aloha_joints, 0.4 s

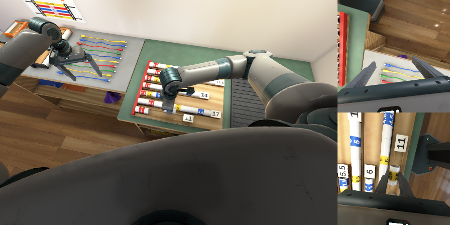R joints 56 29 -89 127 57 -95 30, 389 -78 883, -1 0 -100, -92 40 0, 32. L joints 62 44 -66 88 70 -92 39, 649 329 947, 0 0 -100, 0 100 0, 128. Torso joints 833. Base. Head -12 68. Camera 113 -11 1533, 37 -8 -93, -21 -98 0
[1.080, 0.776, -1.158, 1.541, 1.225, -1.611, 0.687, 1.00, 0.979, 0.498, -1.552, 2.212, 0.996, -1.667, 0.518, 0.25, 0.833, 0.000, 0.000, 0.000, -0.210, 1.179]

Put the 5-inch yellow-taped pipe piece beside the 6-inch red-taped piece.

[1.080, 0.777, -1.158, 1.543, 1.225, -1.611, 0.688, 1.00, 0.990, 0.288, -1.539, 2.020, 1.005, -1.682, 0.526, 0.17, 0.833, 0.000, 0.000, 0.000, -0.207, 1.179]
